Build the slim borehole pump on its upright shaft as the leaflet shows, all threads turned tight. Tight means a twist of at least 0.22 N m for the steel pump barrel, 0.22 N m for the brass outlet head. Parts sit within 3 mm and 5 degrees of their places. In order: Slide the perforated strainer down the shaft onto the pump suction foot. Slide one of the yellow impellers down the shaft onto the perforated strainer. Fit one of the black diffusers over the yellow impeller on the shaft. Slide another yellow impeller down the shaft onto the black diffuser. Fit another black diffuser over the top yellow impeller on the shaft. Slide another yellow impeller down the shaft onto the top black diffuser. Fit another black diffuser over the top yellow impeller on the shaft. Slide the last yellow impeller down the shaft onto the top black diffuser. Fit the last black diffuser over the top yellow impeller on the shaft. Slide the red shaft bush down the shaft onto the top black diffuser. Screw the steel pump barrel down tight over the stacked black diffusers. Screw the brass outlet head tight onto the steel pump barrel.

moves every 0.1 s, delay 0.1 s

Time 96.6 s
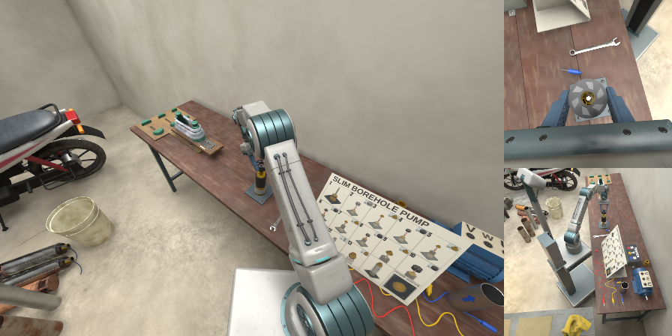C546 R508649394535586462427500432051e507563338

hold
R501499500
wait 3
R500507500
R500513500
R500516499
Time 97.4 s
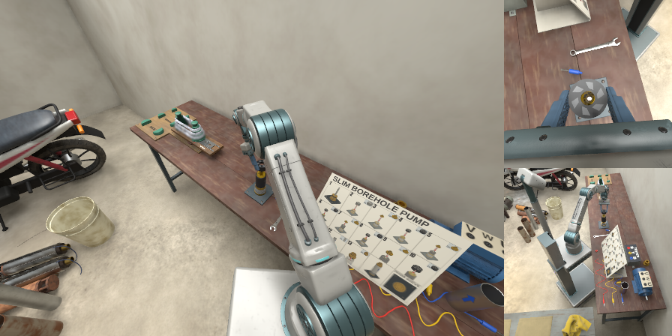C546 R508650394535586462426500432051e507564339

R500513500
R500513500
R500513500
R500513500
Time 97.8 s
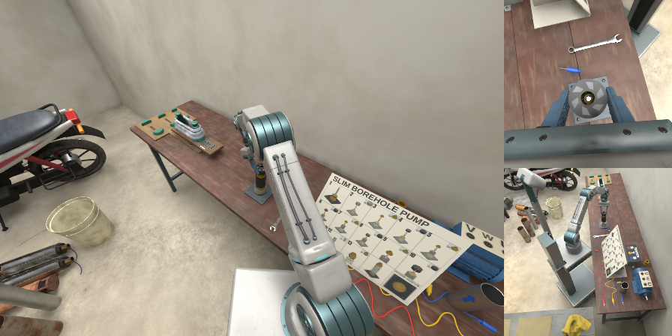C546 R508655394535586462427500432051e507566340

R500511500
R500510500
R500510500
hold
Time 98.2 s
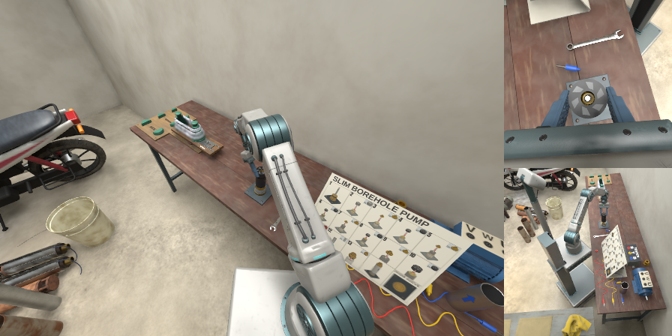C546 R508660394535586462427500432051e507568341

hold
R500501500
R500500500500500500516
hold
